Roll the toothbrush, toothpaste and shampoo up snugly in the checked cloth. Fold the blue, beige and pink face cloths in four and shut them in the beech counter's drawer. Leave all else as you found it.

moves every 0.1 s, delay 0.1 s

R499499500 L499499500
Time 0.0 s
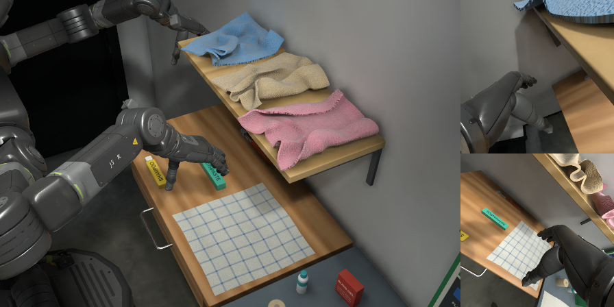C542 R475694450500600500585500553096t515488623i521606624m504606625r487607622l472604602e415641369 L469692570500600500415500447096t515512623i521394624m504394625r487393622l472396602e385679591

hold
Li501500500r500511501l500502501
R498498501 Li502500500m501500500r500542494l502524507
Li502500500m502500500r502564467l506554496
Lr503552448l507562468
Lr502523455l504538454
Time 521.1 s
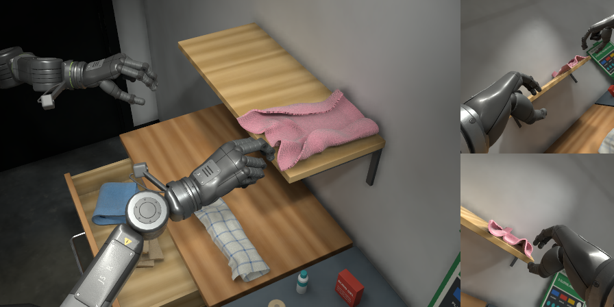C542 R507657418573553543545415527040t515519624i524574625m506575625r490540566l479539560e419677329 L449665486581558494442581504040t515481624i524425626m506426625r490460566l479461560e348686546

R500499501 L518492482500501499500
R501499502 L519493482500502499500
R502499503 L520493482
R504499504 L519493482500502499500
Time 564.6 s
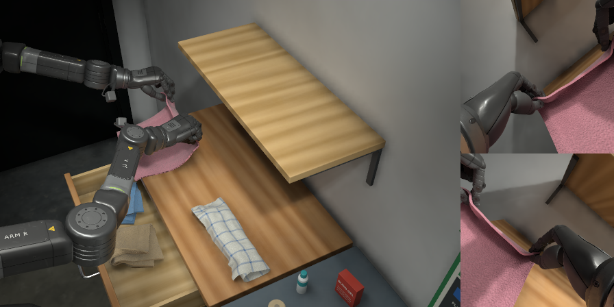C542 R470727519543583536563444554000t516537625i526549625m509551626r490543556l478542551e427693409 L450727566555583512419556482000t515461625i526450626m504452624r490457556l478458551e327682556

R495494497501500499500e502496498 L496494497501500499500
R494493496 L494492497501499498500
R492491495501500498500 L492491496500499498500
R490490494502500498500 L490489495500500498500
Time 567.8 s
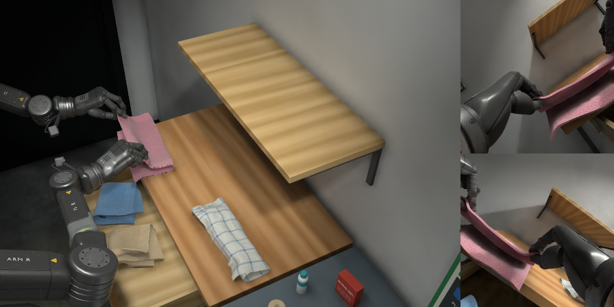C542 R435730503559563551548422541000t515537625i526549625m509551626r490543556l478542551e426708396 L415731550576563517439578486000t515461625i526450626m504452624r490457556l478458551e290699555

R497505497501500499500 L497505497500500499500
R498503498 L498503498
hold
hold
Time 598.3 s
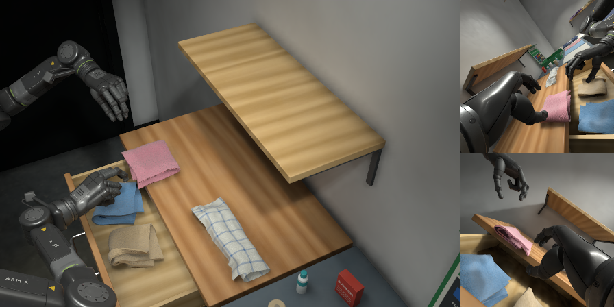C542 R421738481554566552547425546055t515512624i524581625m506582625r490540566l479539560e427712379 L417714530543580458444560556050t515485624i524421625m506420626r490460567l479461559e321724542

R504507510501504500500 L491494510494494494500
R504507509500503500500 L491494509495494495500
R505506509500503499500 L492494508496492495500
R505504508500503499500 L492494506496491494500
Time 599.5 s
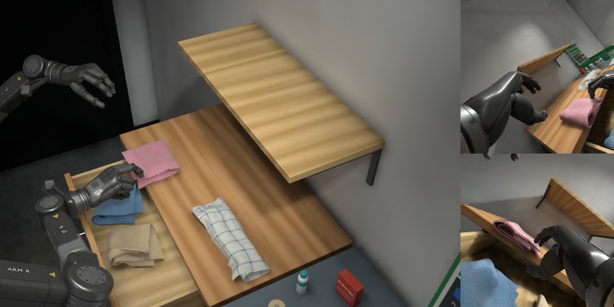C542 R429744492562565545552424538055t515512624i524581625m506582625r490540566l479539560e422717392 L408707540575559471445581521050t515485624i524421625m506420626r490460567l479461559e299736533

R506500504500501500500 L497499496499489500500
R507499504500501500500 L496499495499489500500
R506499503 L496499494500489501500e487503494
R506499503 L496499494500488501500e490504493
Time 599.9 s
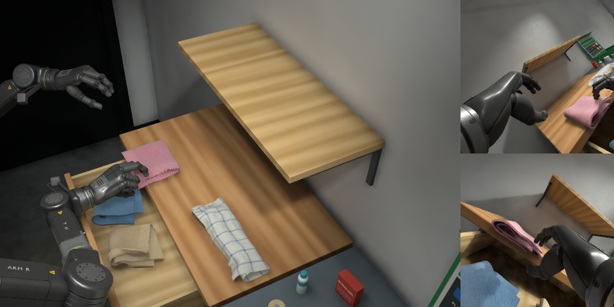C542 R432745495563565543553424537055t515512624i524581625m506582625r490540566l479539560e422718394 L407708539579559483442581511050t515485624i524421625m506420626r490460567l479461559e292737531

R506499503 L496499494500489501500e495507490
R506499503 L496499493501489502500e504514483
R506499502 L496500493501489503500e513520475
R504498502 L497500494501489503500e515520475
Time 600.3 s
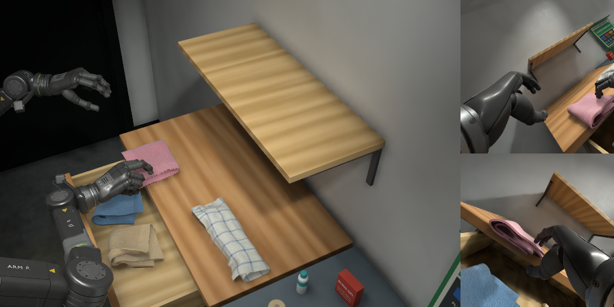C542 R435745496563565543553424537055t515512624i524581625m506582625r490540566l479539560e422717395 L405708538579561497439579501050t515485624i524421625m506420626r490460567l479461559e290741526

R503498502 L497500495500491503500e514515479
R502499501 L498500497500494502500e512511483
R502499500 L498499498501496501500
L499499498501498501500e506505493
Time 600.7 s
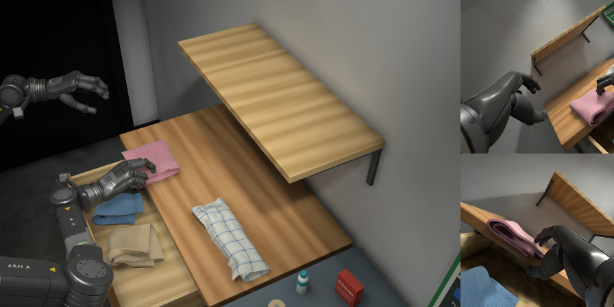C542 R436745497563565543553424537055t515512624i524581625m506582625r490540566l479539560e422716395 L404708536577564507437577493050t515485624i524421625m506420626r490460567l479461559e296748516

hold
hold
hold
hold
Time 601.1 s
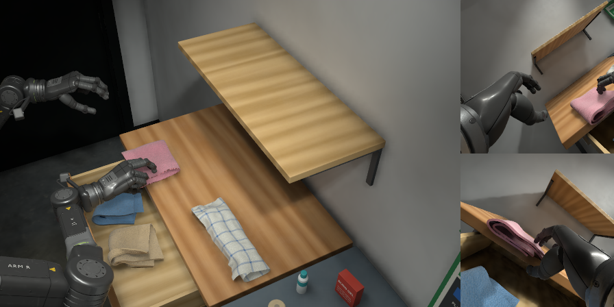C542 R437745498563565543553424537055t515512624i524582625m506582625r490540566l479539560e422717395 L404708536576564509436577492050t515485624i524421625m506420626r490460567l479461559e298749515

hold
R500498498 L500499498
L500499497
hold
R500499498
hold
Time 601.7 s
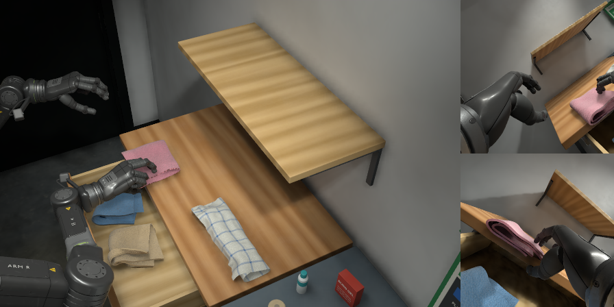C542 R437745497563565543553424537055t515512624i524582625m506582625r490540566l479539560e422716395 L404709536576564509436577492050t515485624i524421625m506420626r490460567l479461559e298749514

hold
R499497499t500507500i500495500m500495500
R499496498
R499495498i500495500m500495500
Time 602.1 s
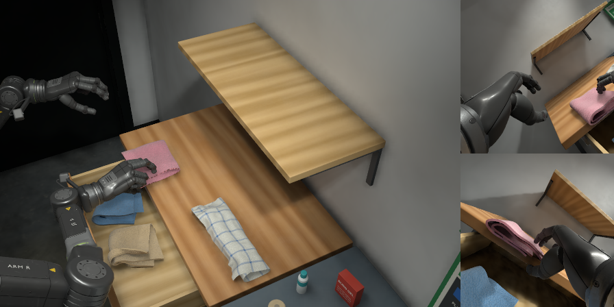C542 R437744497563565543553424537050t515515624i524579625m506579625r490540566l479539560e422716395 L404709536576564509436577492050t515485624i524421625m506420626r490460567l479461559e298749514

R498495498501500499500t500504500i500495500m500495500
R498495498t500504500i500495500m500495500
R498496498t500504500i500495500m500495500
R498496498t500504500i500495500m500495500
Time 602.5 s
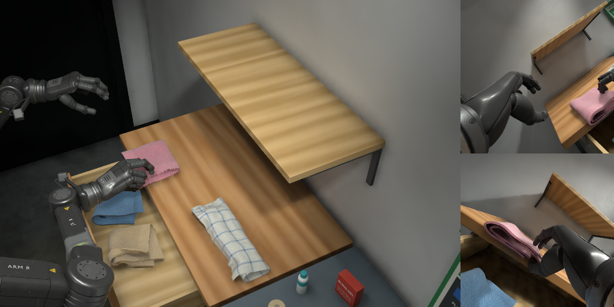C542 R436743496563564544553423536037t515521625i524573625m506573625r490540566l479539560e422716394 L404709536576564509436577492050t515485624i524421625m506420626r490460567l479461559e298749514

R498496498t500504500i500495500m500495500
R498496498t500504500i500495500m500495500
R498496498t500505500i500495500m500495500
R499497498t500505500i500495500m500495500
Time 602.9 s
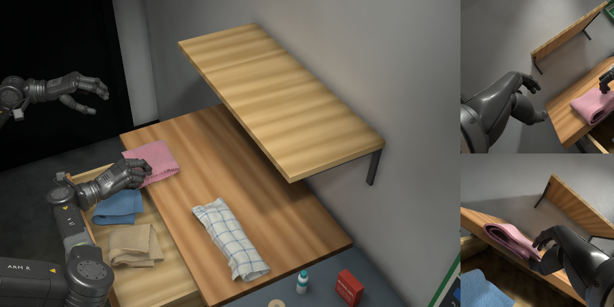C542 R435742496563564544553423537027t515525625i524567625m506567625r490540566l479539560e423716394 L404709536576564509436577492050t515485624i524421625m506420626r490460567l479461559e298749514

R499497498t500505500i500495500m500495500
R498497497t500505500i500495500m500495500
Rt500505500i500495500m500495500e501497501
R498498498t500505500i500495500m500495500
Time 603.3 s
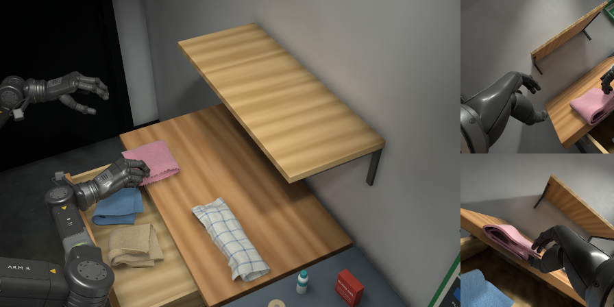C542 R435741496563564544553423536015t515531625i524561625m506561625r490540566l479539560e423716394 L404709536576564509436577492050t515485624i524421625m506420626r490460567l479461559e298749514

Rt500505500i500495500m500495500 L500499499
Rt500505500i500495500m500495500
Rt500506500i500494500m500495500
R499499498t500506500i500493500m500495500
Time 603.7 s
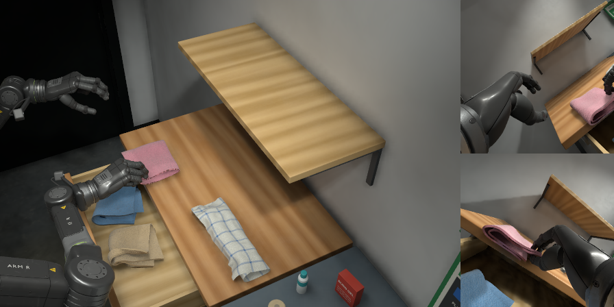C542 R434741495563564544553423536006t515535625i524557626m506556626r490540566l479539560e423715394 L404709536576564509436577492050t515485624i524421625m506420626r490460567l479461559e298749514

Rt500508499i500492499m500494499
Rt500504499i499491498m500493499
Rt500508498i499494498m500496498
Rt500514496i498493498m499495497r500500499l500500499
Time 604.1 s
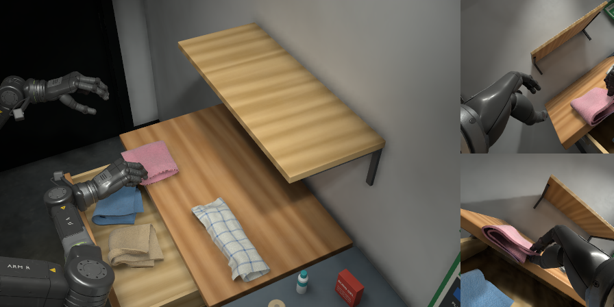C542 R434741495563564544553423536004t516533626i525553626m507553627r490540566l479539560e423715394 L404709536576564509436577492050t515485624i524421625m506420626r490460567l479461559e298749514

Rt500520494i497491497m499493496r500500497l500500497
Rt501522493i496490496m499491495
Ri496490496r500500497
Rr500500497l501501498
Rl501501498
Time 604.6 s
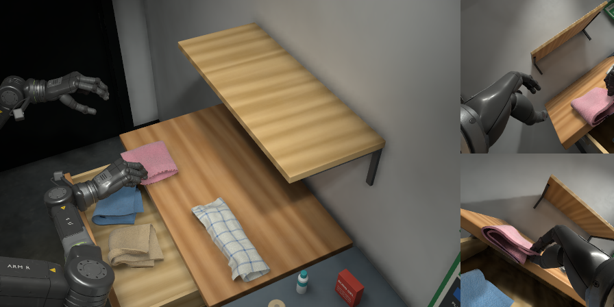C542 R434741495563564544553423536003t515535626i525553626m507553627r490540563l479539557e423715394 L404709536576564509436577492050t515485624i524421625m506420626r490460567l479461559e298749514

Rr500500497l501501498
R500498499r500500497l500500498
R500496499l500500498
R499493499r500501497l500500498
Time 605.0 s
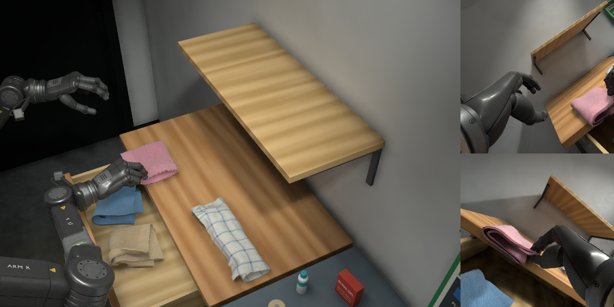C542 R434741495563564544553423536003t515536626i524553626m507554627r490540560l479540554e423715394 L404709536576564509436577492050t515485624i524421625m506420626r490460567l479461559e298749514

R499490499500501500500l500501498
R499490500
R499491501r499501499l500501499
R499493501
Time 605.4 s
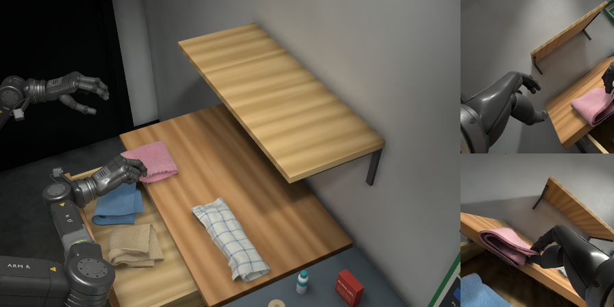C542 R434738495563564543553423536003t515536626i524553626m507554627r491541557l479541552e423714394 L404709536576564509436577492050t515485624i524421625m506420626r490460567l479461559e298749514

R498494502r499502499
R497495504
R496495506
R496496506e500497508
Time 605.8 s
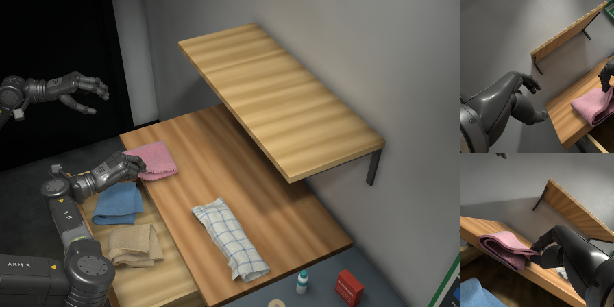C542 R434736497563564543553423536003t515535626i524553626m507554627r490542556l478542551e423714396 L404709536576564509436577492050t515485624i524421625m506420626r490460567l479461559e298749514

R496497506
R496499505
R497501504
R497503504
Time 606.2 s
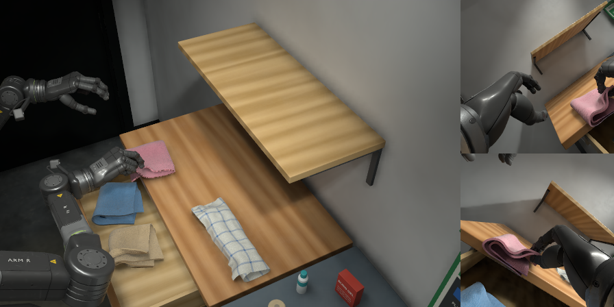C542 R432735500563564543553423536003t515535626i524552626m507554627r490543556l478542551e423713399 L404709536576564509436577492050t515485624i524421625m506420626r490460567l479461559e298749514

R497504504
R497504503
R499503501
hold
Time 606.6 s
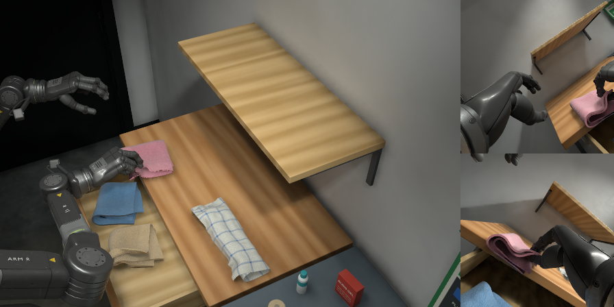C542 R431737502564564543553423536003t515536626i524552626m507554627r490543556l478542551e421715401 L404709536576564509436577492050t515485624i524421625m506420626r490460567l479461559e298749514

hold
R499499499
hold
Rt501520493
R500498500t501514495i499495498m499496497r500500502l501499501
R501497500500499501500t500502497i500505499m499505498r500499503l500500503
R501497500t500494498i500513500m499511498r500498508l500498504
